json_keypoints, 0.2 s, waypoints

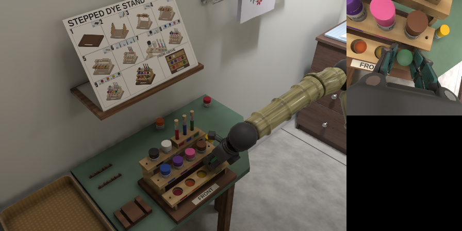R 630 -232 96, 47 -16 -87, -33 -94 0, 42. Base. Camera 315 522 976, 42 -65 -63, -86 -51 -4
{"arm": {"points": [573.8, -212.6, 200.1, 640.3, -202.8, 95.9, 619.9, -261.6, 95.9]}, "base": [0.0, 0.0, 0.000]}

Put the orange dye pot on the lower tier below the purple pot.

{"arm": {"points": [566.3, -209.9, 215.8, 632.8, -200.1, 111.6, 612.4, -258.9, 111.7]}, "base": [-0.1, 0.0, 0.000]}
